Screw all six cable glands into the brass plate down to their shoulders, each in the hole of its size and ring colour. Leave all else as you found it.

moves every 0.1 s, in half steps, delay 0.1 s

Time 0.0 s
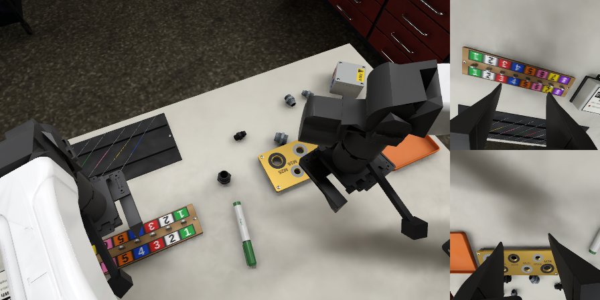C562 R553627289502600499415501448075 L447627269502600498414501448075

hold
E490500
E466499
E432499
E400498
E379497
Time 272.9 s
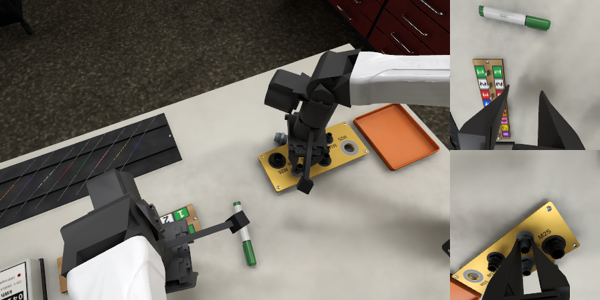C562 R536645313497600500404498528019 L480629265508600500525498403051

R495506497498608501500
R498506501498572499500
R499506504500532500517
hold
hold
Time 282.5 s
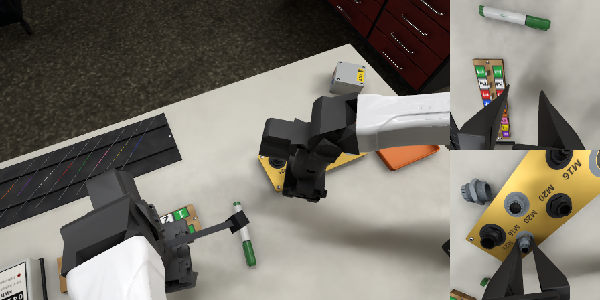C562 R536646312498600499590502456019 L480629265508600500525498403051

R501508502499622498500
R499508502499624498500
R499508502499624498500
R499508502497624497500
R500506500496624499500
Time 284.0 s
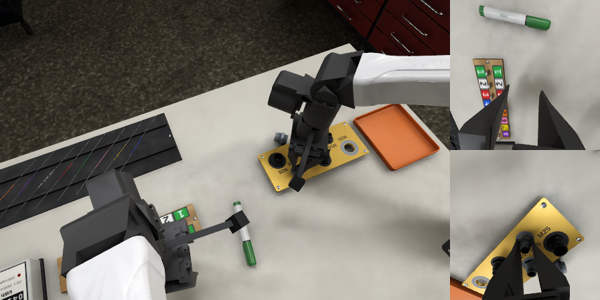C562 R535646312498600499410498543019 L480629265508600500525498403051

R498498499498576501500
R499498502499532502517
hold
R498498499502502501500
hold
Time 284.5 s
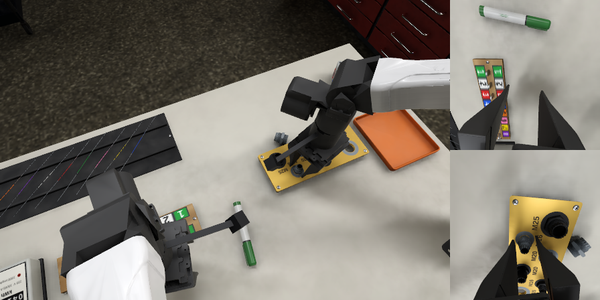C562 R535646312498600499437499577036 L480629265508600500525498403051

R499496502502494501500
R499498502502454501500
R499498502502410501500
R496500499502382501500
R499504498502376501500
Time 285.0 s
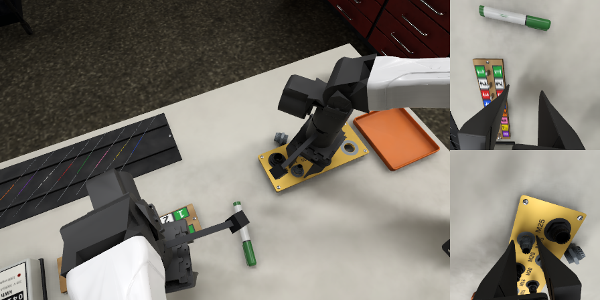C562 R535645312497600499412498547036 L480629265508600500525498403051

R502508501502378499500
R502508501502378499500
R499506498502378499500
R499506498502374499500
R500506500502376499500
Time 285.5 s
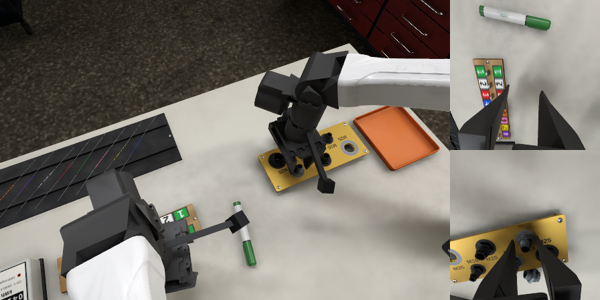C562 R535646312497600499415497447036 L480629265508600500525498403051

R499506502502376499500
R498500501504378501500
R496494501505378503500
R498494501505378503500
R500492500506378502500
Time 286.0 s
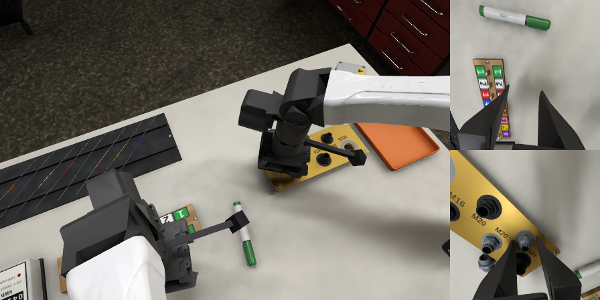C562 R535646312497600499504499400036 L480629265508600500525498403051

R499490498505376503500
R497488497503376505500
R497488497503378505500
R497490497505378503500
R499492502505378503500
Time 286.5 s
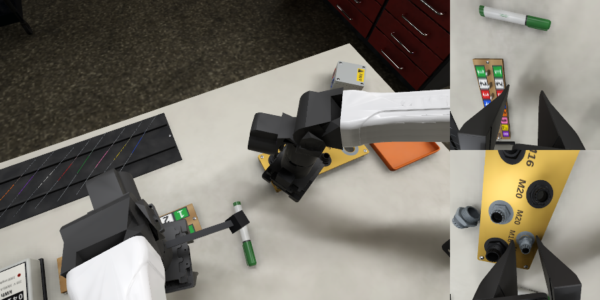C562 R535646312497600499588502453036 L480629265508600500525498403051

R502494507506386502500
R501494502503426503500
R501492502503468503500
hold
hold
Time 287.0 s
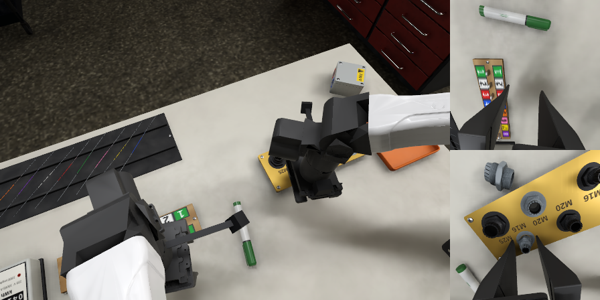C562 R535646313497600500599503516036 L480629265508600500525498403051

R499496502500500500464
R501498498
L499498504
R498498501500508500500
R497504497498546499500 L497498503
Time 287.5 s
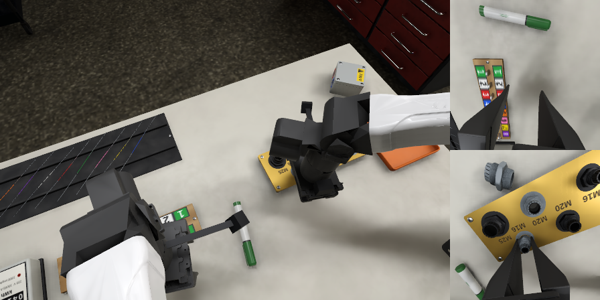C562 R535646312498600499599502516019 L480629265508600500525498403051

R497508497496590499500
R500510500497618497500
R501510504497624497500
R499508502497624497500
R499508502499626498500
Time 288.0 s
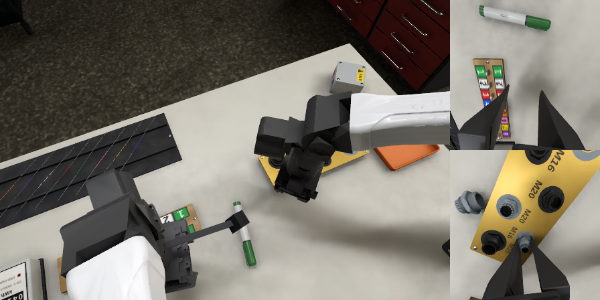C562 R536646313498600499579501439019 L480629265508600500525498403051

R499508502499624498500
R499508502499622498500
R499508502496624499500
R500506500496622499500
R498500501498624501500
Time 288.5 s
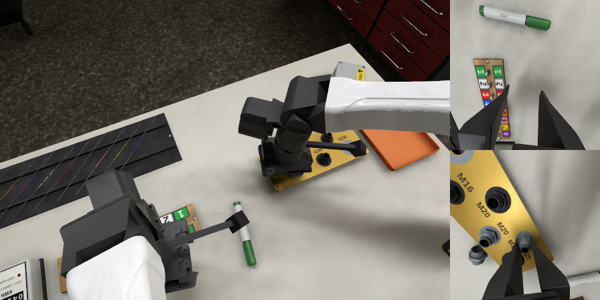C562 R536646313497600499487499401019 L480629265508600500525498403051

R496496501498624501500
R498494501496626501500
R498494501498622501500
R498496501497622503500
R498496501497626503500
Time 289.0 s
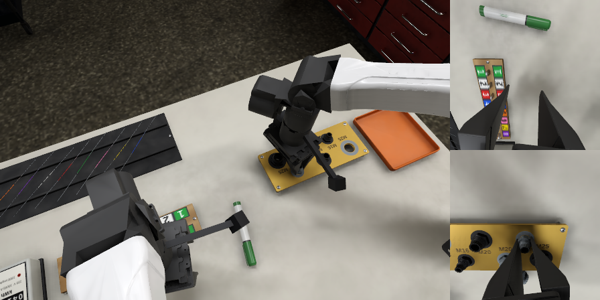C562 R536646313498600500408498462019 L480629265508600500525498403051

R498496501498624501500
R498496501498622501500
R496496499497620503500
R495496497497612503500
R498498499498574501500
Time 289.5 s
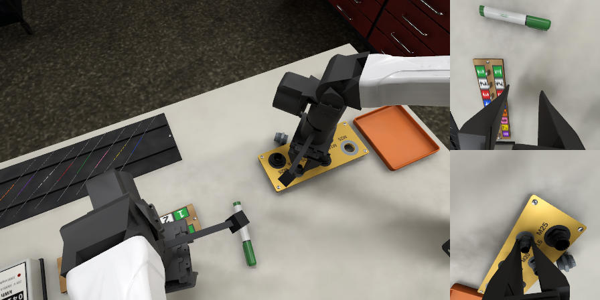C562 R535646312497600499421498561019 L480629265508600500525498403051

R499500502500532500517
hold
hold
hold
R499500502502494501500
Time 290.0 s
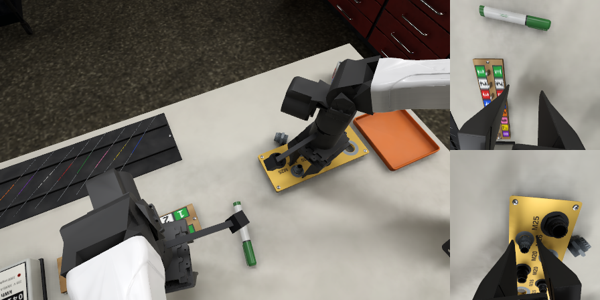C562 R535646312498600499437499577036 L480629265508600500525498403051

R499500502502454501500
R499500502502410501500
R496502501502382501500
R499506498502378501500
R500508500502378499500
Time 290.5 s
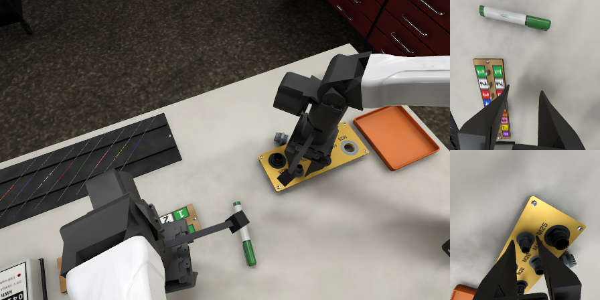C562 R535645312497600499404498527036 L480629265508600500525498403051

R500506500502378499500
R498506499502376499500
R501506498502376499500
R501506498502376499500
R500506500502376501500
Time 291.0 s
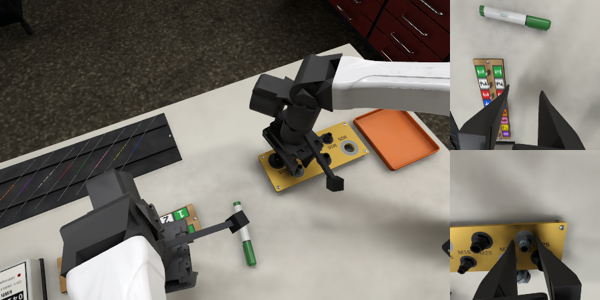C562 R536646312498600499428498430036 L480629265508600500525498403051

R498500501504378501500
R498494501505376503500
R496494501505376503500
R498494499506376502500
R499492498503376503500
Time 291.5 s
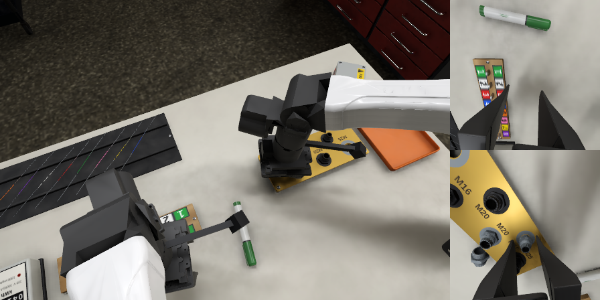C562 R535646312498600499524500403036 L480629265508600500525498403051

R497488495503376505500
R499490496503378503500
R499492498505376503500
R499494502505378503500
R502494507506386502500
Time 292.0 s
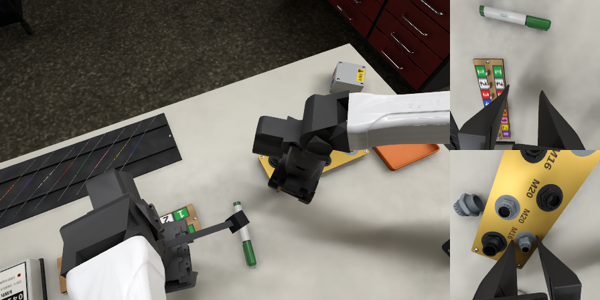C562 R535646312497600499596502472036 L480629265508600500525498403051

R501492504506424502500
R501492504503470503500
R501492504501494502500
hold
hold
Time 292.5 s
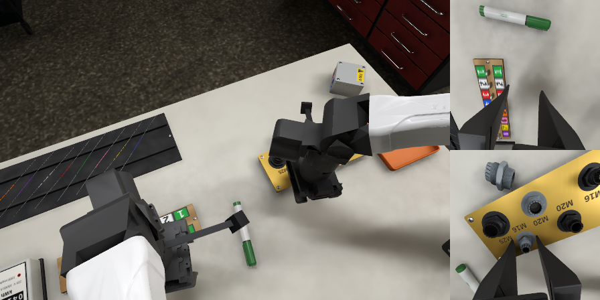C562 R535646313497600500599503516036 L480629265508600500525498403051

R500496500500500500464
R501498498
R500498500
R498498499499508502500
R499504498498546499500
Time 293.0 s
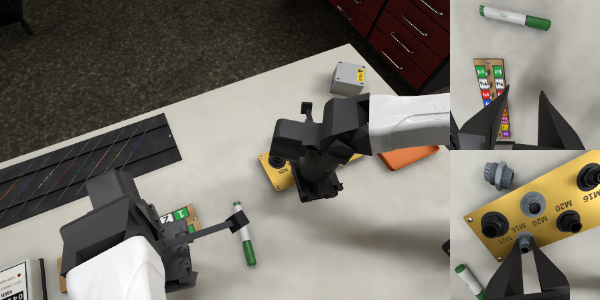C562 R535646312498600499599502515019 L480629265508600500525498403051

R499508496496590499500
R500508500495618497500
R503510505495624497500
R501508502497624497500
R501508502499624498500
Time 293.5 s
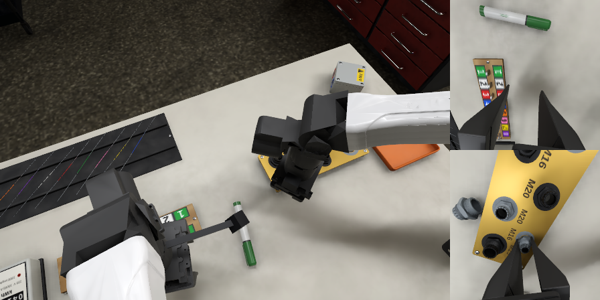C562 R536646313497600499572501431019 L480629265508600500525498403051

R501508502497624497500
R502508501497626497500
R500508500497624497500
R500508500497624497500
R498502499496622499500
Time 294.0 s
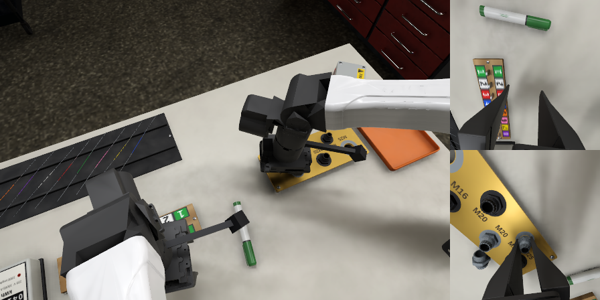C562 R536646313497600500475499403019 L480629265508600500525498403051

R498496501498622501500
R498494501498624501500
R498496499497622503500
R498496501495624503500
R498496501496624501500
